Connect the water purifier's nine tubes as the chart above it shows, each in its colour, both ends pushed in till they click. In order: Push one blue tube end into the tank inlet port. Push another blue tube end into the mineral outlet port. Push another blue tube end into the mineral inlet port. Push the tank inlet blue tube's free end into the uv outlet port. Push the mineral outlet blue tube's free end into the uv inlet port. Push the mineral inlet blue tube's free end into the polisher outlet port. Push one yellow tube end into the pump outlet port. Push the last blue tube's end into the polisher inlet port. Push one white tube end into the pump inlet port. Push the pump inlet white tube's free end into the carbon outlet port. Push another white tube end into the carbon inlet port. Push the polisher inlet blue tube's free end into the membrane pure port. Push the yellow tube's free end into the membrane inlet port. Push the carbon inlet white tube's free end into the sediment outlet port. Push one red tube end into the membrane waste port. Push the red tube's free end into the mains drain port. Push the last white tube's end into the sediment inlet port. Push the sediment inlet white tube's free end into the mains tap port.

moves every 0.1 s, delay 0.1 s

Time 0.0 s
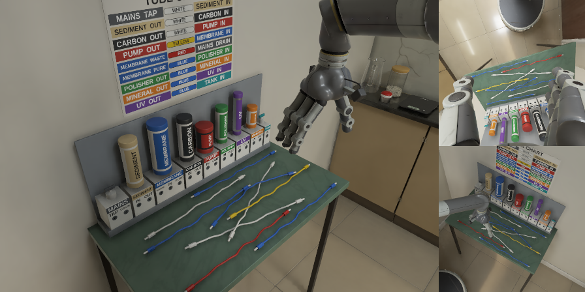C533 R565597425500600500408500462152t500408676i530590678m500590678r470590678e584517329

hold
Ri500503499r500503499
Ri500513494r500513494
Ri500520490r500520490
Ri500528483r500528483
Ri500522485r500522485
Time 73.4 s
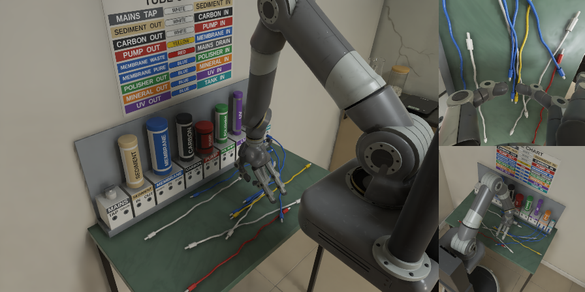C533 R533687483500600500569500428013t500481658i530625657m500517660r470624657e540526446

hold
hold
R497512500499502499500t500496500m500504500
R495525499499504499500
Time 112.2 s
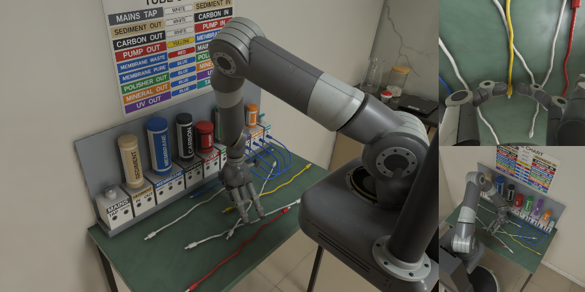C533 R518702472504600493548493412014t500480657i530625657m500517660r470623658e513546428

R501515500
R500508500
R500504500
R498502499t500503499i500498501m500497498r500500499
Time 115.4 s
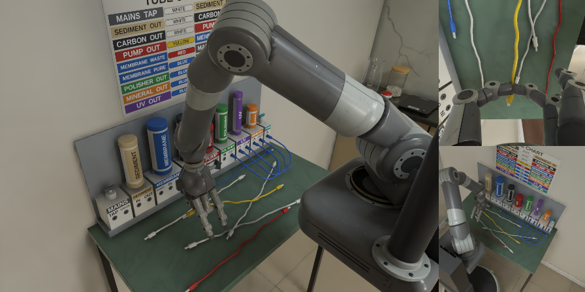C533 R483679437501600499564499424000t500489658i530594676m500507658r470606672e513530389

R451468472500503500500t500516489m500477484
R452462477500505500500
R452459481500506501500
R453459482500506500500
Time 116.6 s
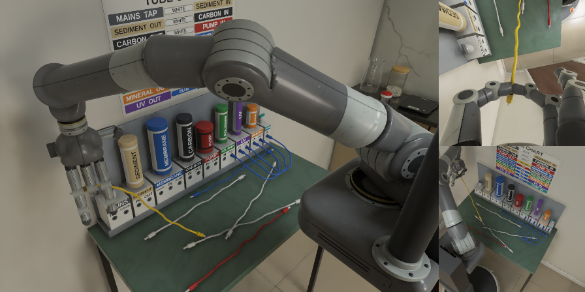C533 R418625408500600501544501410000t500490658i530594676m500508659r470606672e510538376

R470474489499505500500
R481476497499514501500m500477484
R496478506499526501500
R513484515499532500500
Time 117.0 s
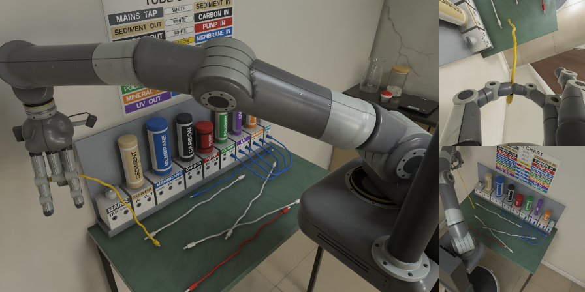C533 R410615406500600500522500403000t500490658i530594676m500508659r470606672e506543382

R526493522500533500500
R533499525500533500500
R536500525500534500500
R537501526500534500500
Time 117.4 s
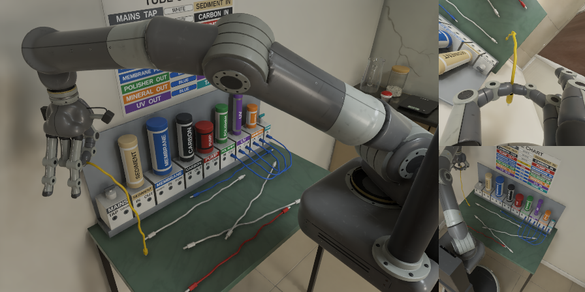C533 R423613416500600500471500404000t500490658i530595676m500508659r470606672e513532378

R538501527500533499500
R541502531500532499500
R546504536501530499500
R550505540500524499500
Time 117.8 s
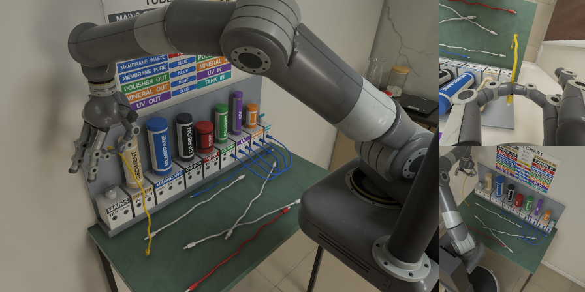C533 R438614428500600500432499426000t500490658i530595676m500508659r470606672e519525375

R551506542500518499500e514483508
R550508544500514499500
R550509544500512499500
R550509542501511499500
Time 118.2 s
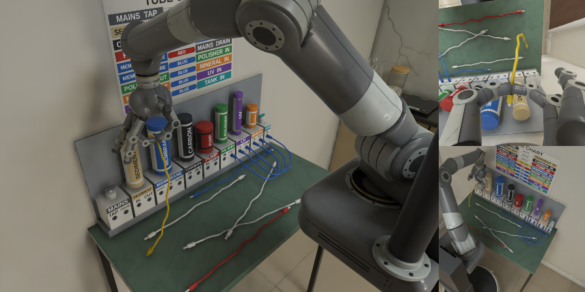C533 R461617446500600499415499447000t500490658i530595676m500508659r470606672e525517378

R550508542501511500500
R549509543500511500500
R549513544500510499500
R545520543
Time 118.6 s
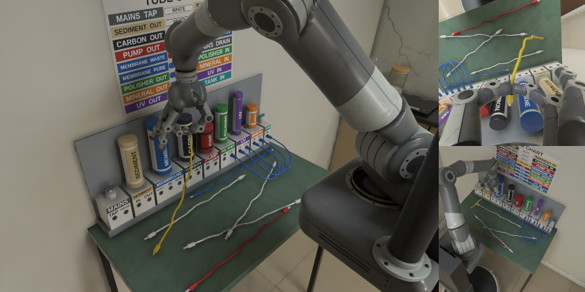C533 R486623468500600499407500464000t500490658i530595676m500508659r470606672e527514387

R540529541
R535537540501496500500
R531542540501492500500
R527546537501489500500
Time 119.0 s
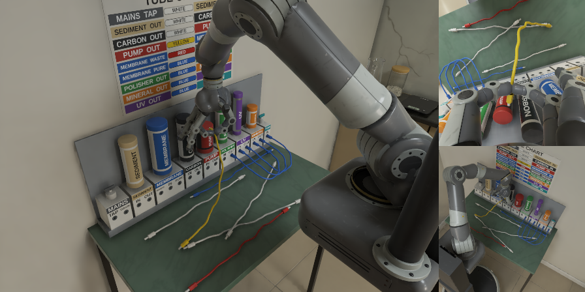C533 R500636483500600499408500461000t500489658i530595676m500508659r470606672e523519398

R524550534501487500500
R519554530501485500500
R514558526502482500500
R509562519507483497500
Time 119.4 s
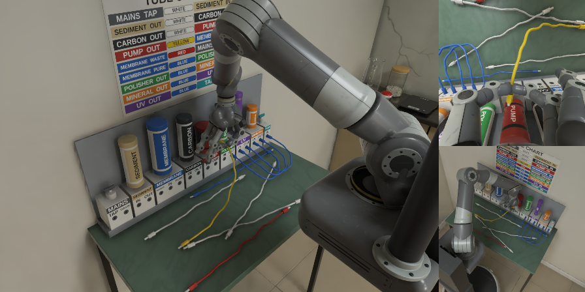C533 R511662499501600500420501440000t500489658i530595676m500508659r470606672e516535420

R506563512513485495500
R500553508513490495500
R494539508509495497500
R492525509505498499500
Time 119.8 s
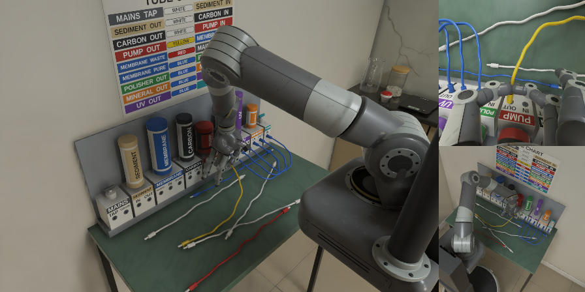C533 R512684504507599514430515430000t500489658i530595676m500508659r470606672e509548421

R493515507
R495507503
hold
hold
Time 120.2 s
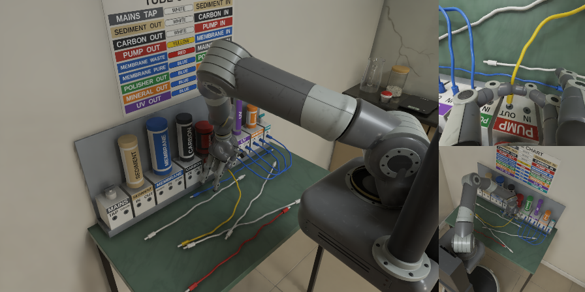C533 R510690507507598517431517430000t500489658i530595676m500508659r470606672e506555422

hold
hold
R497501501501499500500
R495502502
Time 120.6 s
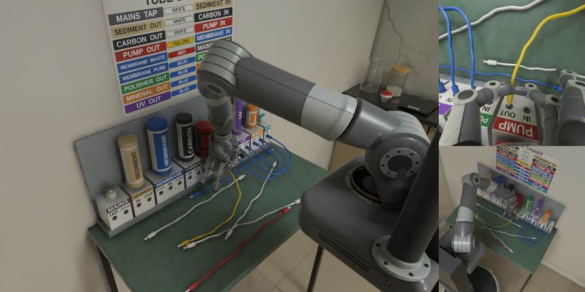C533 R510690507507598517431517430000t500489658i530595676m500508659r470606672e506555422

R496502503
R497502503
R498502503
R498502502
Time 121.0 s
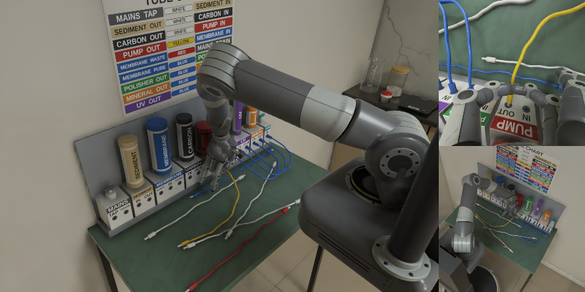C533 R508691508507598518432518429000t500489658i530595676m500508659r470606672e506557422

R498500503
R497499503
R497498504
R496497504
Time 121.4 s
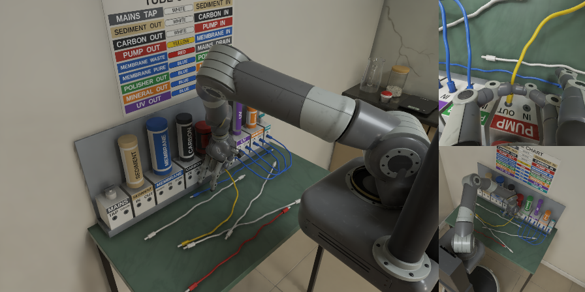C533 R507691509507598518432518429000t500489658i530595676m500508659r470606672e506558423

hold
hold
hold
R496499504501499501500
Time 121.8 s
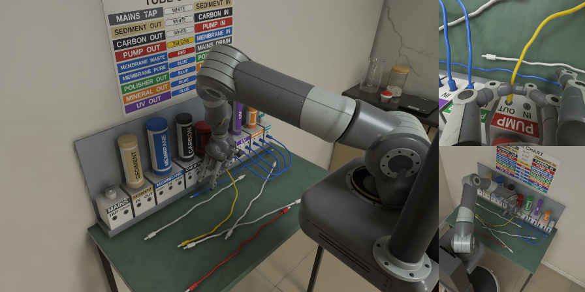C533 R507690509507598518432518429000t500489658i530595676m500508659r470606672e506558423

R495498506502497502500
R493498508503496503500
R492498509502496503500
R490497510
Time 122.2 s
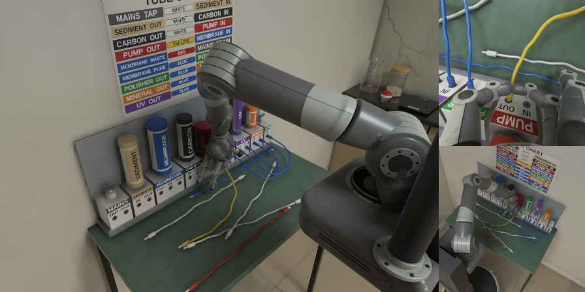C533 R506690511504598520434518427000t500490658i530595676m500508659r470606672e506557423

R489497510501499501500
Rm500476483
hold
R492498506
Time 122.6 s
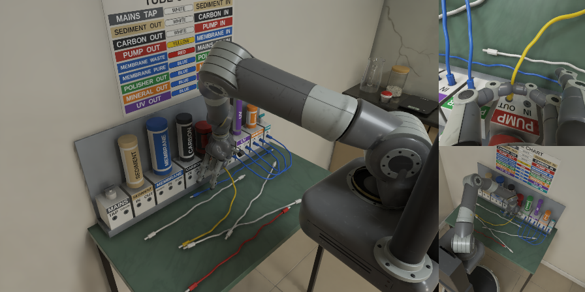C533 R506690511503598520436518426000t500490658i530595676m500508659r470606672e507557424

R495498503
R497499501t500516489
R499499500
hold
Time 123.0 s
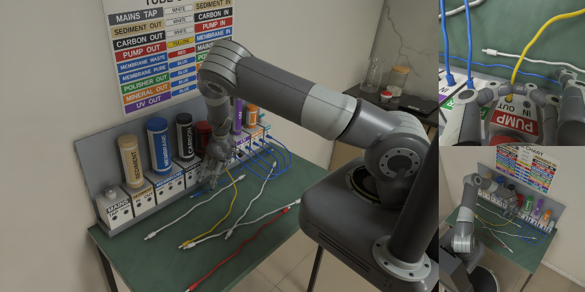C533 R506690511502598521435518426000t500490658i530595676m500508660r470606672e507555424

hold
R498497502
R498496502
Rm500475483
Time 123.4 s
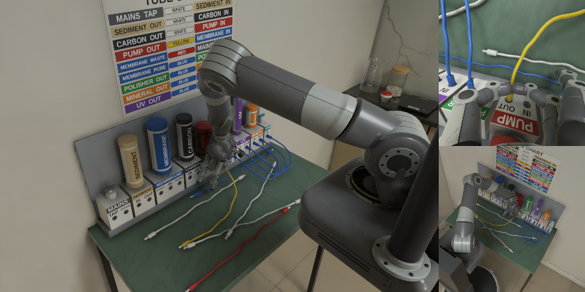C533 R506690511503598521435518426000t500490658i530595676m500508660r470606672e507555424

R497497503
R494496505
R492495508t500516488m500475482
R490496509
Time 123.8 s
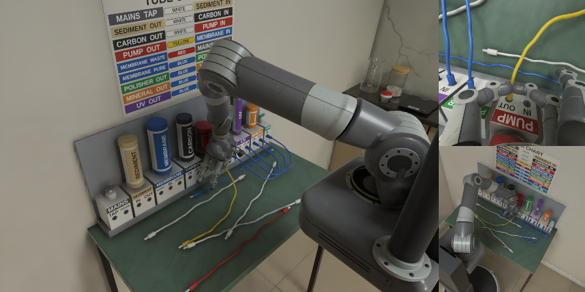C533 R506690511503598521436518426000t500490658i530595676m500508660r470606672e507556424

R490497508
R491496508
hold
hold
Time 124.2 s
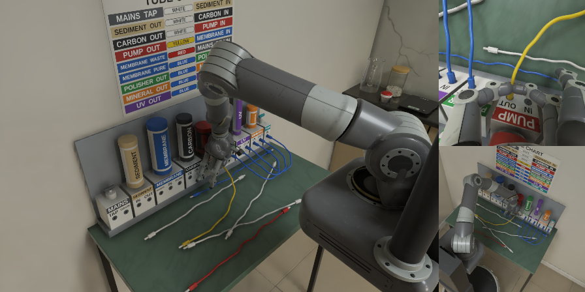C533 R505690512503598520436518426000t500490658i530595676m500508660r470606672e507557424

R496498503
R499499500
R500499499
Rt500516489r500503498
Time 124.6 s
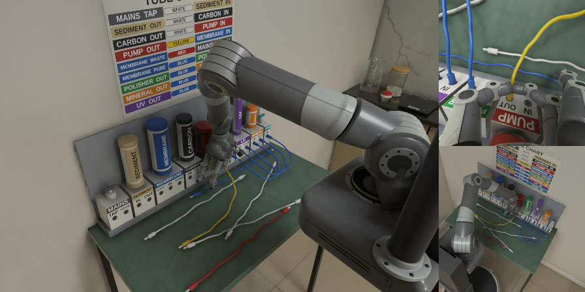C533 R506690511502598521435518426000t500490658i530595676m500508660r470606672e507556424

Rt500510492i500508496m500482488r500505496
Rt500499497i500517491m500497496r500509493
R498498501t500492500i500525485m500507500r500516487
Rt500491500i500517489m500509500r500517487
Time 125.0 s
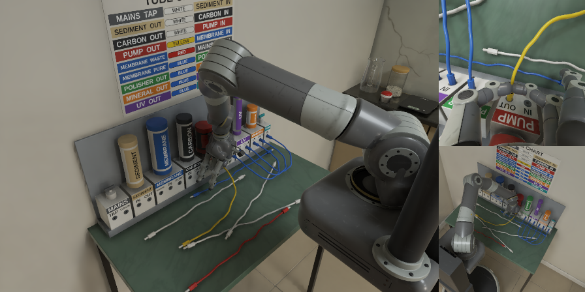C533 R506690511502598521435518426000t500488658i530606671m500510660r470607671e507556424

Rt500492500i500514489m500508500
Rt500496500m500504501r500508494
Rt500499500m500501500r500505495
R501500499r500503497
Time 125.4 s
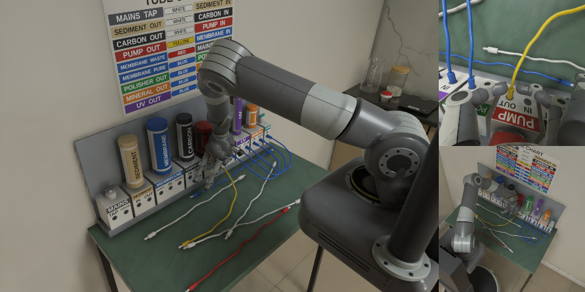C533 R505689512502598521435518426014t500480658i530623658m500518660r470622660e507555424

hold
R501500499
R501498498
R503495495500501500500
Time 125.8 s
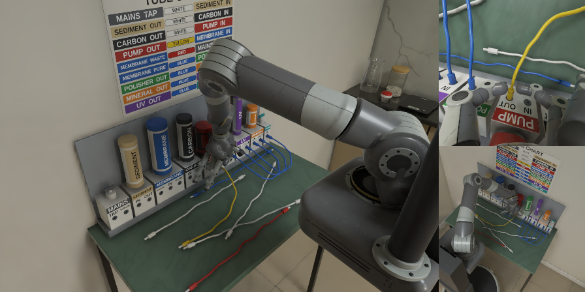C533 R506689511502598521435518426013t500481658i530624657m500517660r470625657e507555424

R507486487500504500500
R510478478499508499500
R511479470498518497500e490497463
R510485465496528495500e484512457
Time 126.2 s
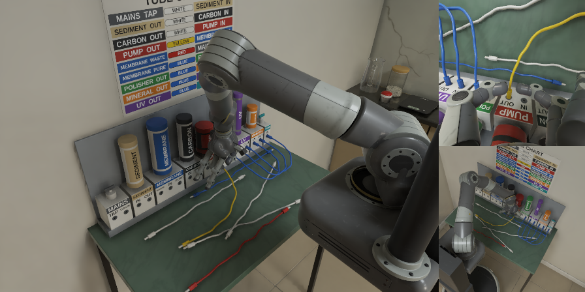C533 R509682504505598520428517432013t500481658i530624657m500517660r470625657e507550418

R506493467495532494500
R504498472494533495500
R504501475493533496500
R503502476493533497500
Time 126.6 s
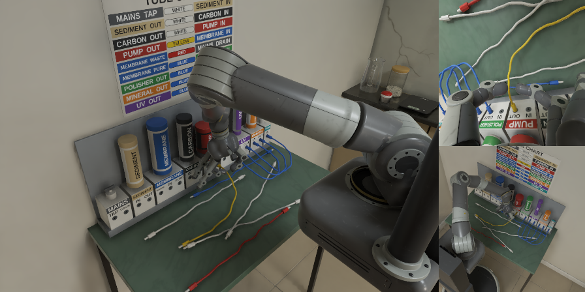C533 R512680490518598507406519472013t500481658i530624657m500517660r470625657e503553405

R501502476493533497500
R500501477493533498500
R498501480493533500500
R496501483492533501500
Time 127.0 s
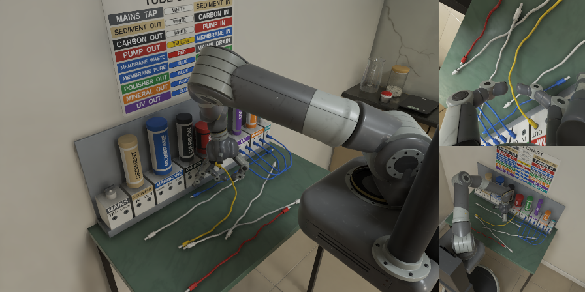C533 R512680479520597488404522519013t500481658i530624657m500517660r470625657e503554407

R492501486492532502500
R489502489493531502500
R490501494494527502500
R492500497496520502500
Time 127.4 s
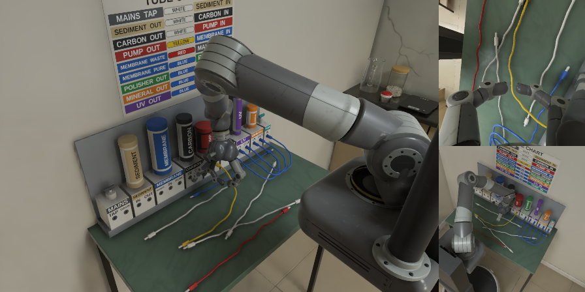C533 R508681473506595471425524562013t500481658i530624657m500517660r470625657e506551417

R494500498497513502500
R497500498498508502500
R499500499499504501500
hold
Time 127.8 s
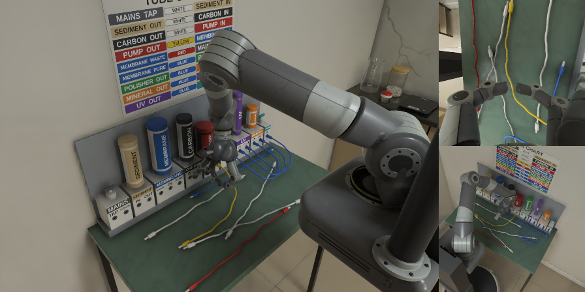C533 R506681472500595468434524571013t500481658i530624657m500517660r470625657e508550420

hold
hold
hold
R498511502
